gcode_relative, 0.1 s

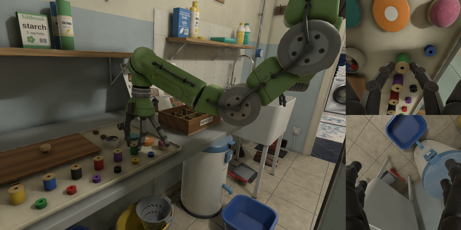R 292 -584 61, 0 0 -100, 68 73 0, 126, tips 18 -74 147, 18 74 147, -18 74 147, -18 -74 147. L 441 319 45, -1 8 -100, -99 -17 0, 126, tips 18 103 129, 18 -105 127, -18 -21 155, -18 19 155. Base. Camera -33 688 331, 63 -71 -31, -74 -67 5

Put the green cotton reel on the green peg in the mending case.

T2 G91 G1 X-0.1 Y-0.7 Z9.8
